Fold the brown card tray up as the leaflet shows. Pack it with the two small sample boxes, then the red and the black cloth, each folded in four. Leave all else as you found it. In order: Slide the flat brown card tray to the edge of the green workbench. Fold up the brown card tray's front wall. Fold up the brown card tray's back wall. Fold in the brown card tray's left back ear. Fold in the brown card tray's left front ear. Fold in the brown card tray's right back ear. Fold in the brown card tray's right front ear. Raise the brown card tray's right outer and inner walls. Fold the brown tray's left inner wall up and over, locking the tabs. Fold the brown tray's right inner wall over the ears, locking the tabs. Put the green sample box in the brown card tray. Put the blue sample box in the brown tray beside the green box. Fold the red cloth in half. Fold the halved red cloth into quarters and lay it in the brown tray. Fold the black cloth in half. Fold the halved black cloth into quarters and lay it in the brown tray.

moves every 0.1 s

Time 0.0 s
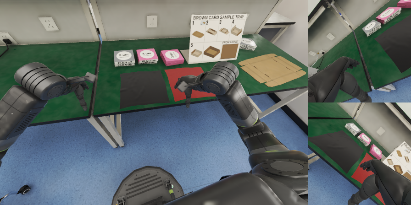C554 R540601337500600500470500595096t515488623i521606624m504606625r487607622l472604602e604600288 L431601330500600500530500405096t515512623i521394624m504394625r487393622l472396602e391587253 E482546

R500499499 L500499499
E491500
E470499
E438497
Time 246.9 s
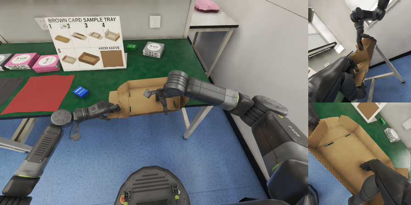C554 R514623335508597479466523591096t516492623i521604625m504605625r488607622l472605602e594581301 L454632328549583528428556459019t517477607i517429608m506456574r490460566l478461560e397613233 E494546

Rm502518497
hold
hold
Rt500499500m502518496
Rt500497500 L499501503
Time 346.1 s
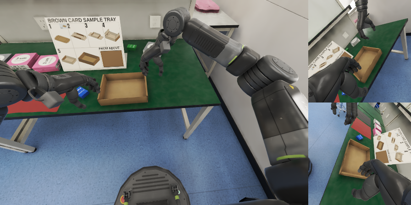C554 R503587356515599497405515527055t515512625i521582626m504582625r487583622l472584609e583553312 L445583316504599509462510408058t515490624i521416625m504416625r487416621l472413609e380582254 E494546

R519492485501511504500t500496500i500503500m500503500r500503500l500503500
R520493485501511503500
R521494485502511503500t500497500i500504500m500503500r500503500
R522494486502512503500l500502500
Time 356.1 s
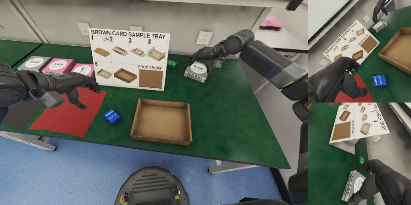C554 R567598381519595523422500563095t515491624i521602625m504602626r487602622l472600605e617559290 L444583316504600509462510408058t515490624i521416625m504416625r487416621l472413609e379582254 E494546

R530499487500505500500 B500500524
R530499486500506500500 B500500524
R531498485500506500500 B500500524
R531498485500506500500 B500500525
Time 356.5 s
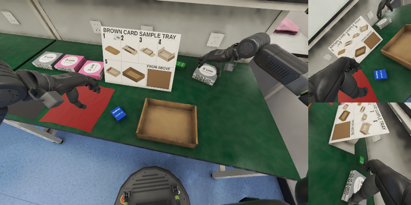C554 R579598376520595522427500569095t515491624i521602625m504602626r487602622l472600605e624558282 L444583316504599509462510408058t515490624i521416625m504416625r487416621l472413609e379582255 E494546

R530499484500505500500 B500500525
R530499484500505500500 B500500525
R530499483500506500500 B500500526
R530499482499506500500 B500500526
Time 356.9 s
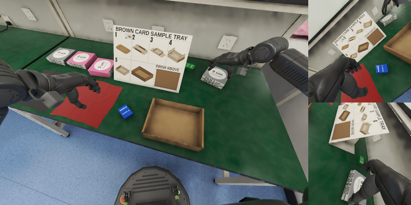C554 R591598370522595521432499574095t515491624i521602625m504602626r487602622l472600605e630557273 L444583316504600509462510408058t515490624i521416625m504416625r487416621l472413609e379582255 E494546

R528499481499506500500 B500500525
R529498481500505500500 B500500525
R528499480500505500500 B500500526
R528499480500505500500 B500500525
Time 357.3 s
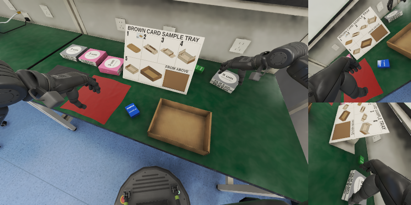C554 R602598363523596518438500579095t515491624i521602625m504602626r487602622l472600605e634554264 L444583316504600509462510408058t515490624i521416625m504416625r487416621l472413609e379582255 E494546

R527499480500506500500 B500500525
R526498480500506500500 B500500524
R525498480500505500500 B500500524
R524498480500505500500 B500500523
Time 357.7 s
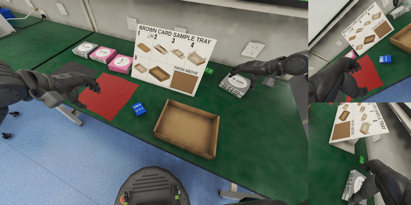C554 R613598355524596517444500583095t515491624i521602625m504602626r487602622l472600605e638551254 L444583317504600509462510408058t515490624i521416625m504416625r487416621l472413609e379582255 E494546

R524499480500505500500 B500500523
R522499480500505500500 B500500522
R521499480500505500500 B500500522
R520499480500505499500 B500500521
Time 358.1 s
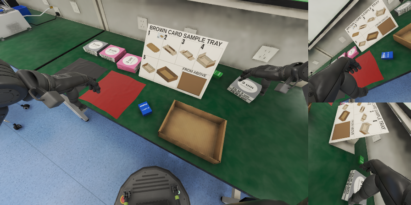C554 R622598348525596515450499587095t515491624i521602625m504602626r487602622l472600605e639547245 L444583317503600509462510408058t515490624i521416625m504416625r487416621l472413609e379582255 E494546

R520499480499504499500 B500500520
R518498481500504500500 B500500520
R517498482500504500500 B500500519
R516499483500504500500 B500500518
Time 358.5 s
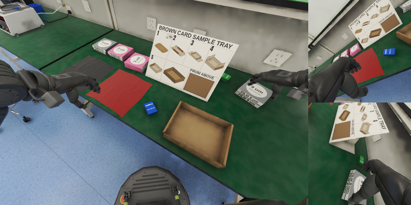C554 R630598340527595514455500589095t515491624i521602625m504602626r487602622l472600605e640543237 L444583317503600509462510408058t515490624i521416625m504416625r487416621l472413609e379582255 E494546

R515499483500504500500e500497482 B500500516
R514499484500504500500e499496485 B500500516
R512498485500503500500e499495486 B500500514
R511499486499503500500 B500500513
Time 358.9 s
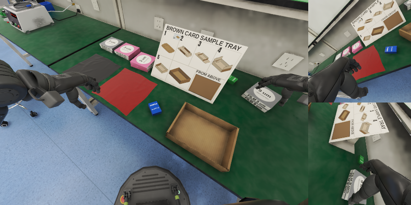C554 R635598334527595512460500591095t515491624i521602625m504602626r487602622l472600605e639541230 L444583316503600509462510408058t515490624i521416625m504416625r487416621l472413609e379582255 E494546

R510497487500503500500 B500500513
R509499488 B500500512
R508499489500502500500 B500500510
R508499491500502500500 B500500509
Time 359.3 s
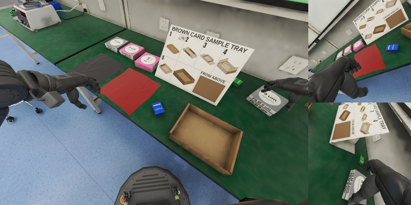C554 R639598330527596511463500593095t515491624i521602625m504602626r487602622l472600605e639540226 L444583317503600509462510408058t515490624i521416625m504416625r487416621l472413609e379583255 E494546

R506499492500502500500 B500500508
R505499493 B500500506
R503499494500501500500 B500500505
R502499496 B500500504
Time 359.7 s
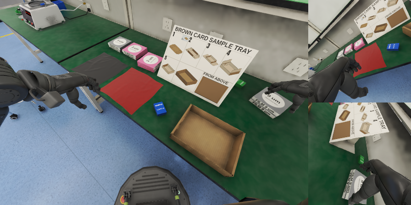C554 R642598327527596511464500593095t515491624i521602625m504602626r487602622l472600605e639539224 L444583317503600509462510408058t515490624i521416625m504416625r487416621l472413609e379582255 E494546

R501498497500501500500
R501498498 B500500501
hold
hold
hold
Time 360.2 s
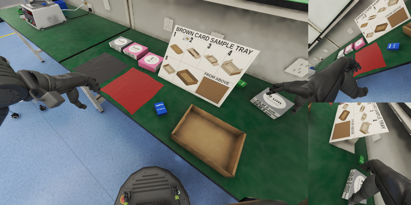C554 R642598326527596510465500594095t515491624i521602625m504602626r487602622l472600605e638538223 L444583317503600509462510408058t515490624i521416625m504416625r487416621l472413609e379582255 E494546

E490497
E465489
E432479
E403471
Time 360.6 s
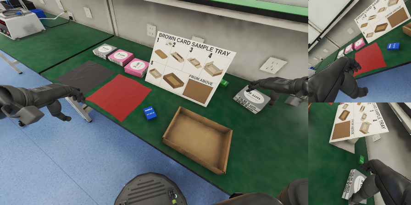C551 R625599347525596515450500587095t515491624i521602625m504602626r487602622l472600605e638539245 L431584305502600510478510403058t515490624i521416625m504416625r487416621l472413609e377583234 E485543

E391467
E400470
E428478
hold
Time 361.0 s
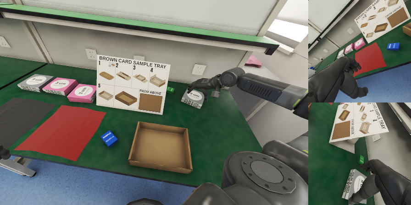C542 R571601384518596523421500561095t515491624i521602625m504602626r487602622l472600605e623542294 L408586270498600510517510402058t515490624i521416625m504416625r487416621l472413609e386586184 E462536

hold
hold
hold
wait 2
R499499500
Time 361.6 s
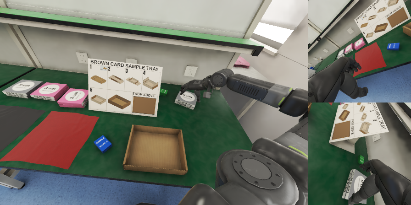C541 R566602386517596524419500558095t515491624i521602625m504602626r487602622l472600605e620542298 L407587267498600510520510403058t515490624i521416625m504416625r487416621l472413609e388586179 E460535

R497499506500499500500
R494500513501497499500
R490501522501495499500
R486502528502494499500
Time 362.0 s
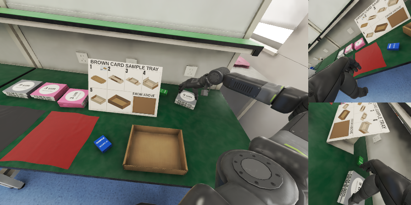C541 R563602392517595525416500554095t515491624i521602625m504602626r487602622l472600605e618544302 L407587267498599510520510403058t515490624i521416625m504416625r487416621l472413609e388586180 E460535

R484503532502493499500
R482503531502493499500
R482504530502493499500
R481504529503493499500
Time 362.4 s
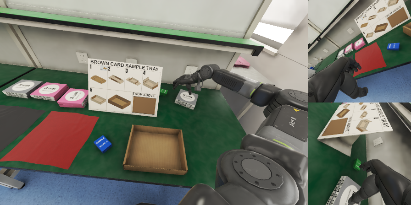C541 R557604404515595529411500546095t515491624i521602625m504602626r487602622l472600605e611550314 L407587267498600510520510403058t515490624i521416625m504416625r487416621l472413609e388586179 E460535

R481505528503493499500
R480505527503494499500
R479506526502494499500
R478506526502494499500
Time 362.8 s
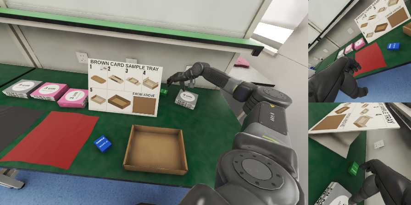C541 R549607416513594533408500538095t515491624i521602625m504602626r487602622l472600605e602555323 L407587267498600510520510403058t515490624i521416625m504416625r487416621l472413609e388586179 E460535

R476507526502494499500
R475508525502494499500
R474509524502495499500
R474510522502495499500
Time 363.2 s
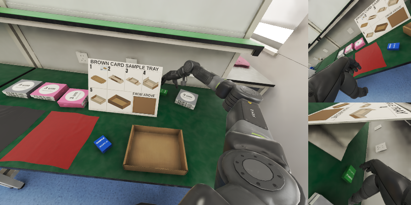C541 R539611426512593536405500531095t515491624i521602625m504602626r487602622l472600605e590561332 L407587267498600510520510403058t515490624i521416625m504416625r487416621l472413609e388586179 E460535

R476513518502495499500e468508516
R479516513502496500500
R485516508
R491515504501499500500
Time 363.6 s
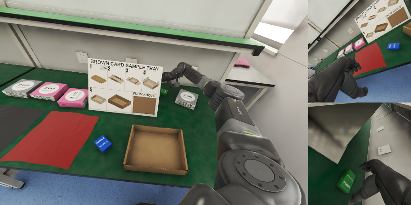C541 R532617431510592537404500527095t515491624i521602625m504602626r487602622l472600605e579564337 L407587267498600510520510403058t515490624i521416625m504416625r487416621l472413609e388586179 E460535

R496509501
hold
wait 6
R499499499
R499501499500501500500
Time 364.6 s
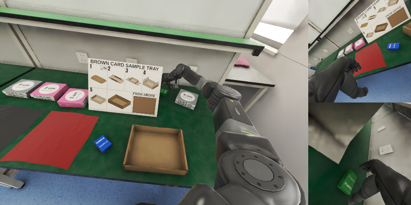C541 R531619431510592538403500526095t515491624i521602625m504602626r487602622l472600605e577565338 L407587267498600510520510403058t515490624i521416625m504416625r487416621l472413609e388586179 E460535

R500503499
R500505499500501500500
R500505500500501500500
R499504500
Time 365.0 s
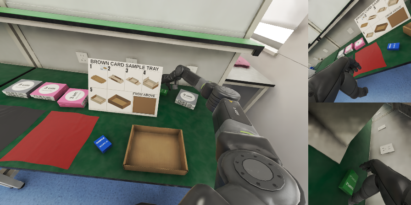C541 R531621431511592537404500528095t515491624i521602625m504602626r487602622l472600605e576566338 L407587267498600510520510403058t515490624i521416625m504416625r487416621l472413609e388586179 E460535

R500504500500501500500
R500504499
R500505499500501500500
R500505499
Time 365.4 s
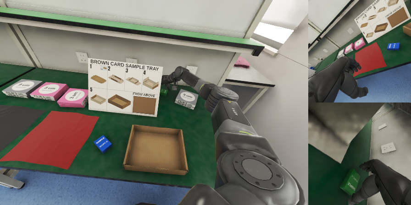C541 R531624432511592537404500529095t515491624i521602625m504602626r487602622l472600605e576567338 L407587267498600510520510403058t515490624i521416625m504416625r487416621l472413609e388586179 E460535

R500505499
R500504499
R500504499501501500500t500501500i500501500
R500504499t500503501
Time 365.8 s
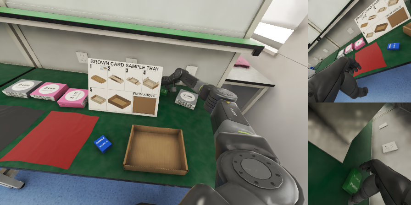C541 R531626432511592537404500529095t515492624i521602625m504602626r487602622l472600605e575568338 L407587267498600510520510403058t515490624i521416625m504416625r487416621l472413609e388586179 E460535

R500505499t500501500i500502500
R500505499t500499500i500501500
R499505499t500499500i500499500m500499500
R499504499
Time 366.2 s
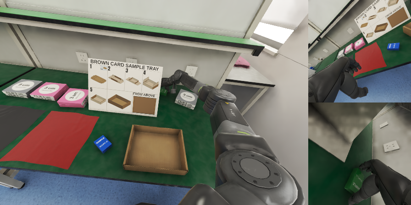C541 R531629432512592537405500530095t515492624i521602625m504602626r487602622l472600605e575570338 L407587267498600510520510403058t515490624i521416625m504416625r487416621l472413609e388586179 E460535

R500503499
hold
hold
hold
Rt500503500i500496500m500497500r500498500l500497502
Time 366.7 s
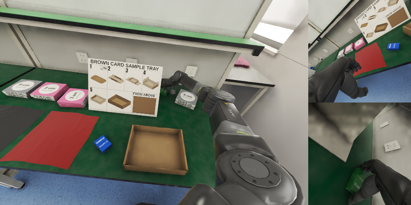C541 R531630432512592537405500530094t515492624i521601625m504601626r487602622l472600605e574570338 L407587267498600510520510403058t515490624i521416625m504416625r487416621l472413609e388586179 E460535

Rt500508500i500491500m500492500r500492500l500492504
Rt500511500i500489500m500489500r500489500l500490504
Rt500510500i500489500m500488500r500489500l500491503
Rt500510500i500489500m500488500r500489500l500492501
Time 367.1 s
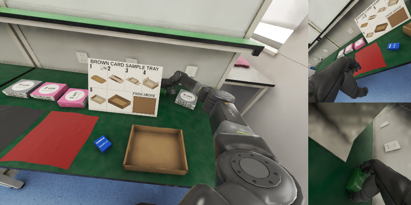C541 R531630432512592537405500530071t515503625i521589626m504590626r487591622l472590609e574570338 L407587267498600510520510403058t515490624i521416625m504416625r487416621l472413609e388586179 E460535

Ri500496500m500494500r500493500l500496500
Rt500505500i499500500m500502500
Rt500511500i500498500m500501499l500501500
Rt500514500i500495500m500499499
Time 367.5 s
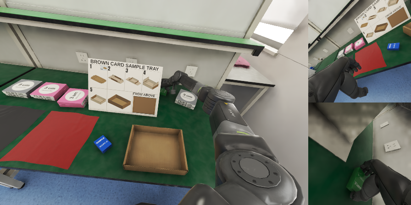C541 R531630432512592537405500530067t515506625i521587626m504588625r487586622l472586609e574570338 L407587267498600510520510403058t515490624i521416625m504416625r487416621l472413609e388586179 E460535

Ri500494500m500497500
Rt500514500i500491500m500494500l500498500
hold
Rt500513499r501497500l500498500
Rt500514499
Rm501496499
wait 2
R500491498
